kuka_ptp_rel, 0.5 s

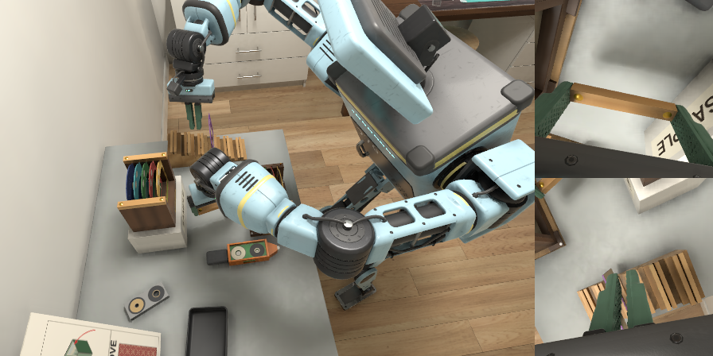R joints -16 126 47 103 -59 65 -28, 522 -290 189, 14 27 -95, 89 -46 -1, 8. L joints 123 0 -98 67 102 -74 154, 546 -91 82, -1 -20 -98, 100 -4 0, 103. Torso joints 379. Base. Camera 637 399 860, -26 -53 -81, -91 42 1

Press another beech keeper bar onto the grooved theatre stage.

R: PTP_REL {A1 0.07, A2 -0.06, A3 -0.01, A4 0.11, A5 -0.04, A6 0.01, A7 0.06}
R: GRIP(8.4)
L: PTP_REL {A1 1.42, A2 0.29, A3 1.18, A4 0.73, A5 0.68, A6 -1.53, A7 0.39}
L: GRIP(90.0)
